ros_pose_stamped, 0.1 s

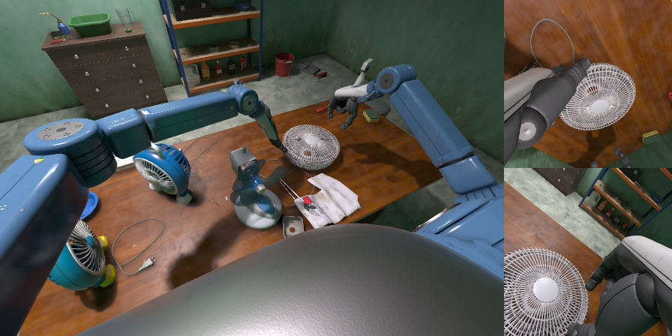R 645 -683 240, 3 0 -100, 100 5 3, 38, tips 21 25 177, 21 108 178, 9 62 105, -14 57 94, -30 56 85. L 701 -473 290, 6 -99 -13, 0 -13 99, 37, tips 79 -148 106, 37 -199 142, 7 -214 148, -24 -202 143, -56 -174 121. Camera 128 -40 806, 58 -26 -77, -42 -91 0
right_pose: {position: {x: 0.6452, y: -0.6830, z: 0.2399}, orientation: {x: 0.689, y: 0.725, z: 0.010, w: 0.011}}
right_gripper: {position: 0.0380}
right_thumb: {thumb_x: 0.0214, thumb_y: 0.0253, thumb_z: 0.1768}
right_index: {index_x: 0.0211, index_y: 0.1076, index_z: 0.1779}
right_middle: {middle_x: 0.0088, middle_y: 0.0615, middle_z: 0.1055}
right_ring: {ring_x: -0.0141, ring_y: 0.0570, ring_z: 0.0938}
right_little: {little_x: -0.0300, little_y: 0.0556, little_z: 0.0848}
left_pose: {position: {x: 0.7012, y: -0.4732, z: 0.2898}, orientation: {x: 0.750, y: 0.019, z: 0.023, w: 0.660}}
left_gripper: {position: 0.0374}
left_thumb: {thumb_x: 0.0791, thumb_y: -0.1477, thumb_z: 0.1056}
left_index: {index_x: 0.0374, index_y: -0.1990, index_z: 0.1424}
left_middle: {middle_x: 0.0066, middle_y: -0.2137, middle_z: 0.1485}
left_ring: {ring_x: -0.0242, ring_y: -0.2016, ring_z: 0.1432}
left_little: {little_x: -0.0561, little_y: -0.1741, little_z: 0.1209}

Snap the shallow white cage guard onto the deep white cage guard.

right_pose: {position: {x: 0.6280, y: -0.7028, z: 0.2684}, orientation: {x: 0.689, y: 0.725, z: 0.006, w: 0.007}}
right_thumb: {thumb_x: 0.0215, thumb_y: 0.0249, thumb_z: 0.1761}
right_index: {index_x: 0.0215, index_y: 0.1071, index_z: 0.1779}
right_middle: {middle_x: 0.0087, middle_y: 0.0614, middle_z: 0.1055}
right_ring: {ring_x: -0.0144, ring_y: 0.0572, ring_z: 0.0939}
right_little: {little_x: -0.0304, little_y: 0.0550, little_z: 0.0847}
left_pose: {position: {x: 0.6939, y: -0.4471, z: 0.3375}, orientation: {x: 0.748, y: 0.016, z: 0.017, w: 0.663}}
left_gripper: {position: 0.0371}
left_thumb: {thumb_x: 0.0784, thumb_y: -0.1479, thumb_z: 0.1056}
left_index: {index_x: 0.0373, index_y: -0.1989, index_z: 0.1425}
left_middle: {middle_x: 0.0066, middle_y: -0.2137, middle_z: 0.1484}
left_ring: {ring_x: -0.0242, ring_y: -0.2015, ring_z: 0.1433}
left_little: {little_x: -0.0561, little_y: -0.1742, little_z: 0.1208}
